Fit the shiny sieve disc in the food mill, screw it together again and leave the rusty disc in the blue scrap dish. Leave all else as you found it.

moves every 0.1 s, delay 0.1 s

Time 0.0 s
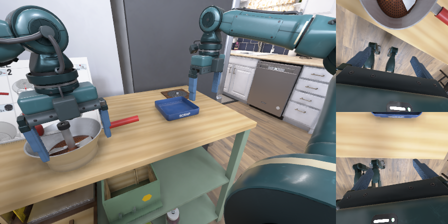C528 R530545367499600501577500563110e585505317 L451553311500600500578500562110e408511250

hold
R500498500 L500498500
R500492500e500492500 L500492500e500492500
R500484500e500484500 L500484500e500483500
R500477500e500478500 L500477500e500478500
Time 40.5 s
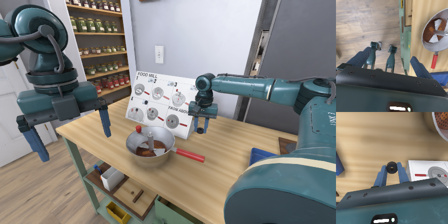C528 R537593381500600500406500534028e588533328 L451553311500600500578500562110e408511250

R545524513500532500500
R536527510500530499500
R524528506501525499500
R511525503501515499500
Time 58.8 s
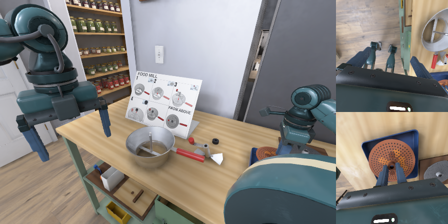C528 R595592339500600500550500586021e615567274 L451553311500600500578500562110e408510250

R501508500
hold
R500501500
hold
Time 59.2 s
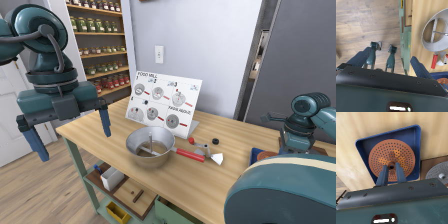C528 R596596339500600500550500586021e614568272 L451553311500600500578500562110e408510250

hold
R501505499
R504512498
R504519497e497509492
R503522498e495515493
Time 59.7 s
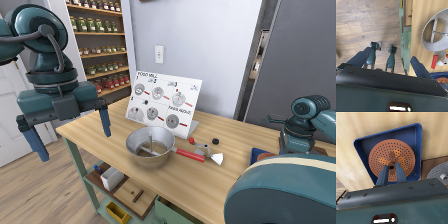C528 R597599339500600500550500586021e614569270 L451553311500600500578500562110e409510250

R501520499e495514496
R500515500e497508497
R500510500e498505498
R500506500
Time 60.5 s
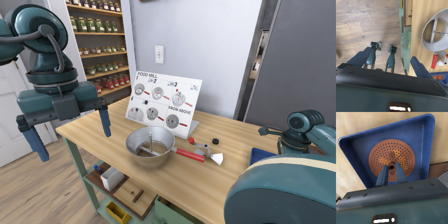C528 R597609338500600500550500586021e612574268 L451553311500600500578500562110e408510250

R500501500
R500502500
R500503500499500500500
R500500500500500500500
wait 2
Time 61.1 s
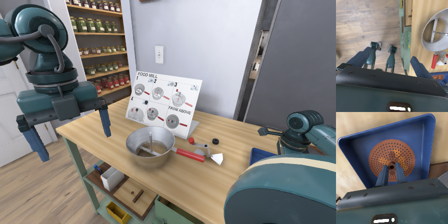C528 R598609338500600500550500586021e612574268 L451553311500600500578500562110e409510250

hold
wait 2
R500500500499500500519
hold
hold
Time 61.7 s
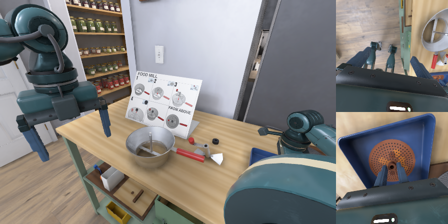C528 R597609338500600500550500586031e612574268 L451553311500600500578500562110e408510250

hold
R501499500
R500494500
R502487501
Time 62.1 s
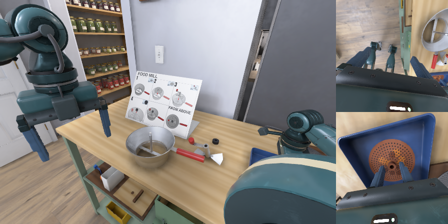C528 R598609338500600499550501586040e612574268 L451553311500600500578500562110e408510250

R510478507
R521472514
R532475523
R541480529
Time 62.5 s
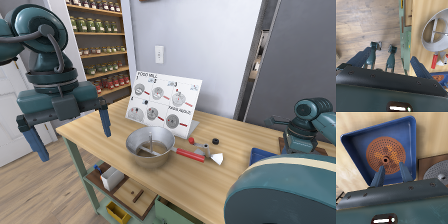C528 R604599342500600500550501586040e613572272 L451553311500600500578500562110e409510250

R546484532
R547486532e498486532
R547487532e495486536
R545489531e492486538
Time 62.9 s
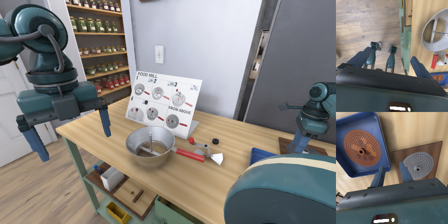C528 R623592355499600499550502586040e614565285 L451553311500600500578500562110e408510250

R541494528501500498500e491486537
R535500524e489489533
R524507515
R513511508
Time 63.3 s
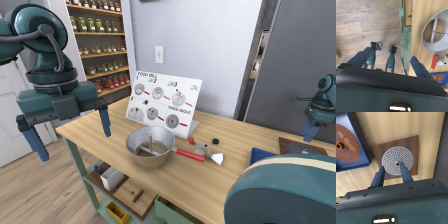C528 R638591366499600499550501586040e610559300 L451553311500600500578500562110e408511250

R506508503
R502503501500500499500
hold
hold
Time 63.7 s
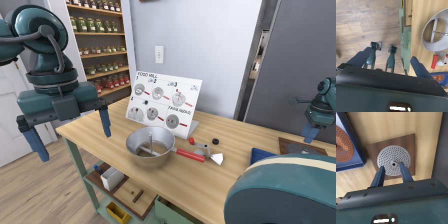C528 R640594367500600499550501586040e609558303 L451553311500600500578500562110e408510250

hold
R508509497
R515518493501500500500
R514525493
R508526496
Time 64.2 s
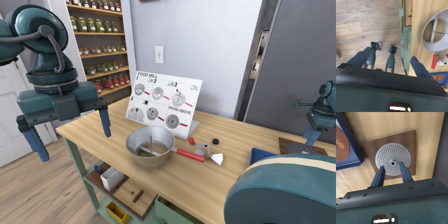C528 R644597366500600500550500586040e609559302 L451553311500600500578500562110e409510250

R503522499
R501517500
R500511500
R500507500
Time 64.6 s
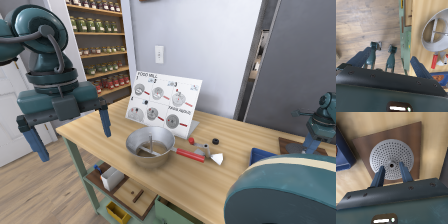C528 R646607365500600500550500587040e609562300 L451553311500600500578500562110e408510250

hold
hold
hold
R500500500500500500460
hold
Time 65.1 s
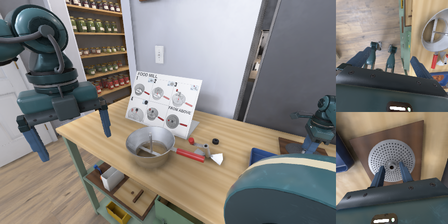C528 R646609365500600500550500587040e609563300 L451553311500600500578500562110e408510250

hold
hold
hold
hold
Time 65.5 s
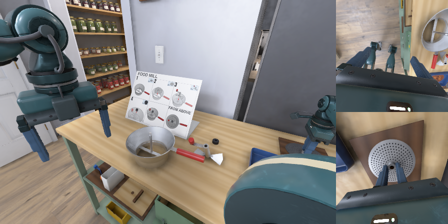C528 R646609365500600500550500587021e609563300 L451553311500600500578500562110e408510250

R500496500
R500489500
R494480500
R483474500
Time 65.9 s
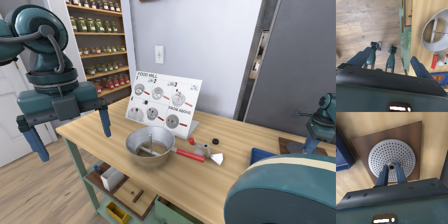C528 R645606365500600500550500586021e609562300 L451553311500600500578500562110e408510250

R469475500
R456481499e503507489
R448487499
R445490499
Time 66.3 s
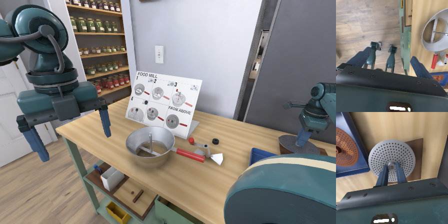C528 R631596365501600500550499586021e610564297 L451553311500600500578500562110e408510250

R445491500
R446492500
R445492500e499499504
R445492500e499494507
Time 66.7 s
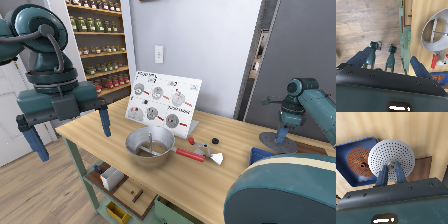C528 R608592365501600500550499586021e609567296 L451553311500600500578500562110e408510250

R445492499e498492510
R444491500e497492512
R444491500e495490517
R444491500e494487519
